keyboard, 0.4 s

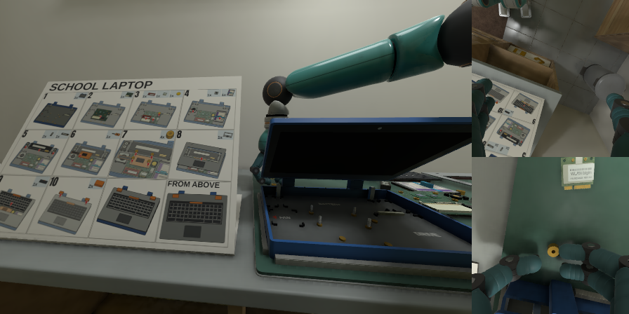R 102 149 404, 0 100 0, 97 0 25, 17, tips 0 -18 129, 12 17 131, -12 17 131. L -400 -76 79, 0 100 0, -97 0 -25, 126, tips 0 75 145, 12 -74 147, -12 -74 147. Base. Camera 166, 0 18 98, 100 0 0

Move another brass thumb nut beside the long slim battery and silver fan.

R> f9
